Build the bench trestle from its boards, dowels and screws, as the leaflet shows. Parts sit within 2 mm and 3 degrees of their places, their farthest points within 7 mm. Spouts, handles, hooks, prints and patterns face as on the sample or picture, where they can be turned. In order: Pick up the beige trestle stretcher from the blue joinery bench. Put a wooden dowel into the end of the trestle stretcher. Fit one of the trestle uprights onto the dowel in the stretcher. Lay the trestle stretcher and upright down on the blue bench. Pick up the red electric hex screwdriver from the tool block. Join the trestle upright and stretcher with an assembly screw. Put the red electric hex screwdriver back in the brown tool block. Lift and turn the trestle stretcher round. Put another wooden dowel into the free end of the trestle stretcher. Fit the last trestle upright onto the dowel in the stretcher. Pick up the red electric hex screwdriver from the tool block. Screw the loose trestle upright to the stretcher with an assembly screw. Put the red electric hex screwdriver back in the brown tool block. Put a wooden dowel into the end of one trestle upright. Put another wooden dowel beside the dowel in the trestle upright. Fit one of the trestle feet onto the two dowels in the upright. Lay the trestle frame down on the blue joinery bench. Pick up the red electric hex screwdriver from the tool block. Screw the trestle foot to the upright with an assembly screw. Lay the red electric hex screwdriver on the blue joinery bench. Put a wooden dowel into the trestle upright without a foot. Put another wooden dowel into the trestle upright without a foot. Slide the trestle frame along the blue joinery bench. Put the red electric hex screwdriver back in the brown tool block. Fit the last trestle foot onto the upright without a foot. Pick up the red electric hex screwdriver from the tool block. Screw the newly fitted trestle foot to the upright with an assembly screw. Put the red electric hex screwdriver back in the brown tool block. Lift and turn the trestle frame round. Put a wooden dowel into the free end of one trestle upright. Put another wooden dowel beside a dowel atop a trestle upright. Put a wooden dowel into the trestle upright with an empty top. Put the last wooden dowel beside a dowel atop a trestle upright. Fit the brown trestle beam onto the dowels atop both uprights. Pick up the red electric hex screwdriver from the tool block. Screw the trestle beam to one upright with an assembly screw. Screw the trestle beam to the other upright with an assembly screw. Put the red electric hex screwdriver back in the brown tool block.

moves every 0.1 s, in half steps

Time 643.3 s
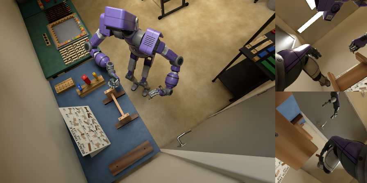C568 R432768366467478408594500467000t518536607i519555607m507544567r490541560e374770473 L511794355415499448502600495087t515504624i521402625m504402625r488402622e571777431

R499496502535496494500
R500500500536496492500
R500500500538496493500
R500500500538496493500
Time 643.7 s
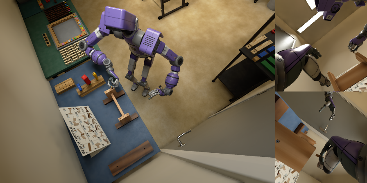C568 R432768366469502405595503469000t518536607i519555607m507544567r490541560e367758466 L511794355415499448502600495087t515504624i521402625m504402625r488402622e571776431

R500498500539496491500
R500500500536496492500
R501504498529496493500
R501506498521498495500
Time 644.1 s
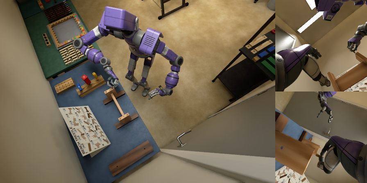C568 R432769366473530408596506474000t518536607i519555607m507544567r490541560e362746460 L511794355415499448502600495087t515504624i521402625m504402625r488402622e571776431

R500504500513498498500
hold
hold
hold
hold
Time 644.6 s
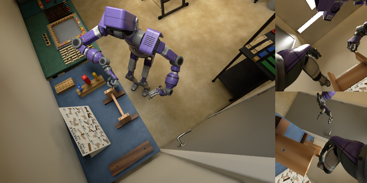C568 R432770366474535410597506475000t518536607i519555607m507544567r490541560e362743458 L511794355415499448502600495087t515504624i521402625m504402625r488402622e571776431

Rt500503498i500498500
hold
R502502501
hold
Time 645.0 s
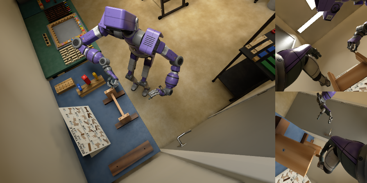C568 R433770366474535410597506475000t517537606i519555608m507544567r490541560e362743458 L511794355415499448502600495087t515504624i521402625m504402625r488402622e571776431

hold
hold
R498502499502500492500
R498506499501500485500
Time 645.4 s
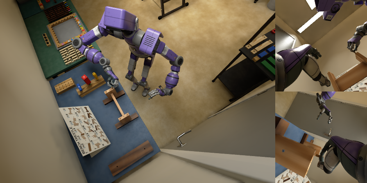C568 R433770366475536410597504475000t517537606i519555609m507544567r490541560e362744459 L511794355415499448502600495087t515504624i521402625m504402625r488402622e571776431

R498506499
R500506500
R500508500500500500500
R500508500e498500499
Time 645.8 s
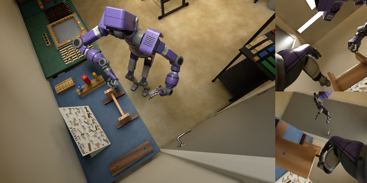C568 R433772366477538410597500475000t517537606i519555609m507544567r490541560e362746460 L511794355415499448502600495087t515504624i521402625m504402625r488402622e571776431

R500506500e499498497
R500506500i501497498
hold
hold
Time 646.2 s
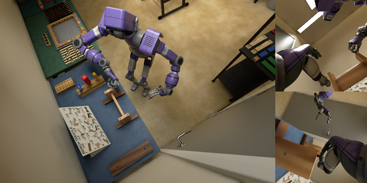C568 R432773366477538410597500475000t517537606i519555608m507544567r490541560e362746460 L511794355415499448502600495087t515504624i521402625m504402625r488402622e571777431

hold
R500504500i500497498
Rt501502499
R500504500t500501500i500499500
Rt500499500i500501500
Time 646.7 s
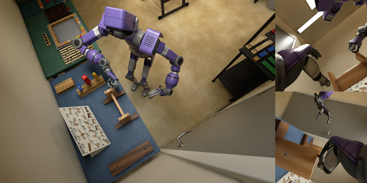C568 R433773366477538410597500475000t517536606i519555608m507544567r490541560e362746460 L511794355415499448502600495087t515504624i521402625m504402625r488402622e571777431

Ri500502500
Rt500497500i500503500
Rt500497500i500504500
Rt500492502i499508500m500499503r500499503
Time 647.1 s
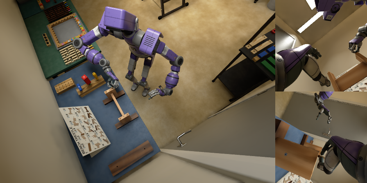C568 R433774366477538410597500475002t517534606i519558608m507544568r490541560e362746460 L511794355415499448502600495087t515504624i521402625m504402625r488402622e571777431

Rt501495501m500499505r500499504
Rt501497500m500500505r500500504
Rr500500503
Rm499500502
hold
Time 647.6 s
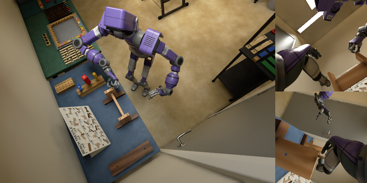C568 R433774366477538410597500475010t518529607i518565608m506544573r490540566e362746460 L511794355415499448502600495087t515504624i521402625m504402625r488402622e571777431

hold
hold
R504488514
R507476524
R507470529
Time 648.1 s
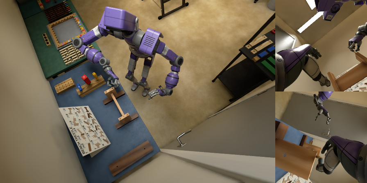C568 R433771368477538410597500475010t518529607i518565608m506543574r490540566e362745461 L511794355415499448502600495087t515504624i521402625m504402625r488402622e571777431

R506474528
R504484518
hold
hold
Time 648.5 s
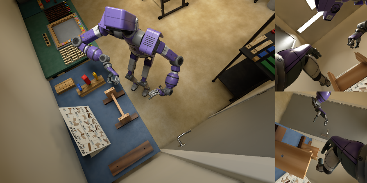C568 R434768372477538410597500475010t518529607i518565608m506543574r490540566e361743463 L511794355415499448502600495087t515504624i521402625m504402625r488402622e571777431

hold
Rt500499501i499501502
Rt501493509i498509511
Rt501478517i497524517
Rt501467516i498533513
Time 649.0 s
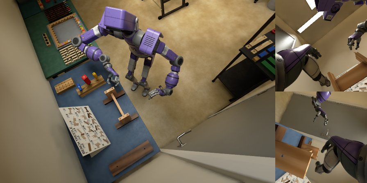C568 R434768372477538410597500475032t519516620i515582624m506543574r490540566e361743463 L511794355415499448502600495087t515504624i521402625m504402625r488402622e571777431

Rt499467507i500527504
Rt497480500i501517498
Rt497490498
hold
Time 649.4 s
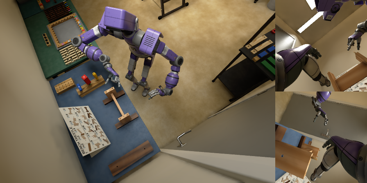C568 R434768372477538410597500475071t516488623i515606624m506543574r490540566e361743463 L511794355415499448502600495087t515504624i521402625m504402625r488402622e571777431

hold
hold
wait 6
R500494496511506492500t500507502i500491502
R502488492523510487500t500513502i500485502
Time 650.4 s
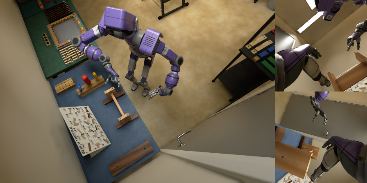C568 R434767372476543413596497472066t516491624i515601625m506543574r490540566e361743462 L511794355415499448502600495087t515504624i521402625m504402625r488402622e571777431

R503484490528512485500t500516501i500483501
R503486490529512484500i499487500
R501486489530512482500t499509499i499488500
R501484489530514482500t499510500i500487500
